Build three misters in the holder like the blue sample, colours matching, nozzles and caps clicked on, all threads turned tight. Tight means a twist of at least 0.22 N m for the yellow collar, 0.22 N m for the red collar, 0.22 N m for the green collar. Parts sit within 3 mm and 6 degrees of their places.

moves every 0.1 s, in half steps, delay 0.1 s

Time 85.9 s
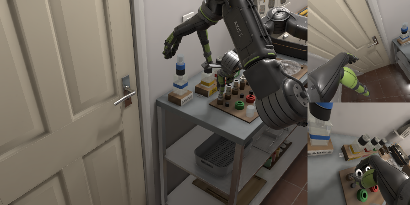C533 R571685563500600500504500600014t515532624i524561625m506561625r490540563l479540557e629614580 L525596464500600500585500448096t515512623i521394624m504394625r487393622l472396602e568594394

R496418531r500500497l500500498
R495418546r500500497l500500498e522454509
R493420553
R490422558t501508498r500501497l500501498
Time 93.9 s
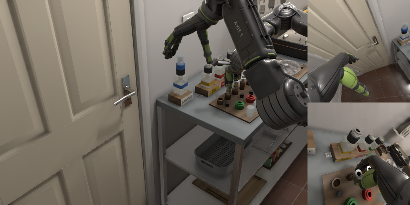C533 R582688573500600500504500600018t515530624i523563626m506562625r490540566l479539560e639614590 L525596463500600500585500448096t515512623i521394624m504394625r487393622l472396602e568594394

Rt500501500i500498500m500499500
Rt501505499i500497500m500498499r500500499l500500499
Rt501510497i499496498m500496497r500500497l501500497
R502484499m500496498
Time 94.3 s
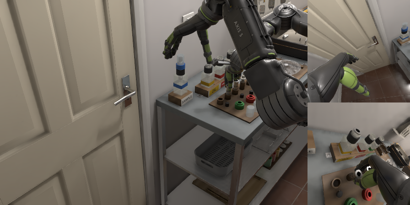C533 R582688573500600500504500600016t515530625i524561626m506560626r490540566l478539560e639614590 L525596464500600500585500448096t515512623i521394624m504394625r487393622l472396602e568594394

R502460499t501510497i499495498m500495498r500500497
R503434509t500509498r500500497l501500497
R503414527t500508498i499494499r500500497
R504410543r500500497
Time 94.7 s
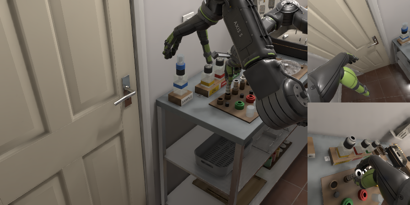C533 R582678575500600500504500600014t515532624i524561625m507560625r490540562l479539556e641610590 L525596463500600500585500448096t515512623i521394624m504394625r487393622l472396602e568594394

R505416559m499495498r500500497l500500498e538458512
R505426572e541466514
R504432581r500501497l500500498e541474514
R503436583
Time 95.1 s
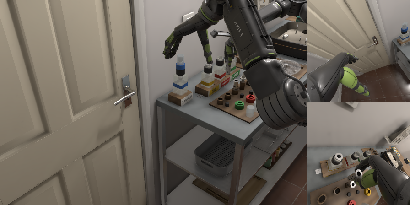C533 R582660588500600500504500600014t515532624i523561626m506560625r491540559l479539553e650601594 L525596464500600500585500448096t515512623i521394624m504394625r487393622l472396602e568594394

R503440583
R504456575r499501499l500501499
R505480559501500502500
R505496539
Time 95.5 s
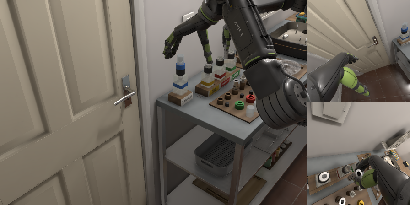C533 R582650606500600500504500600014t515532624i523561626m506560625r490541557l479540552e657597596 L525596464500600500585500448096t515512623i521394624m504394625r487393622l472396602e568594394

R504500518r500501499l500501499
R503498503
hold
hold
